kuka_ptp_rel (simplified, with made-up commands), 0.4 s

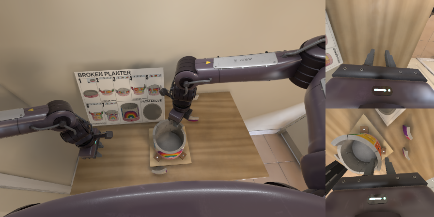R joints 95 30 -109 107 -73 -1 112, 429 -99 149, 0 0 -100, 80 -60 0, 30. L joints 94 63 -125 122 -61 -15 -127, 344 263 81, 0 0 -100, -100 1 0, 30. Torso joints 821. Base. Camera 128 -5 701, 56 -5 -82, -8 -100 0

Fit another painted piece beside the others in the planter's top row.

R: PTP_REL {A1 3.66, A2 0.03, A3 -4.61, A4 -10.81, A5 6.36, A6 6.69, A7 -24.69}
L: PTP_REL {A1 -0.50, A2 0.13, A3 1.01, A4 -0.03, A5 -0.68, A6 0.10, A7 0.04}
SET_torso({t1 -1.8})
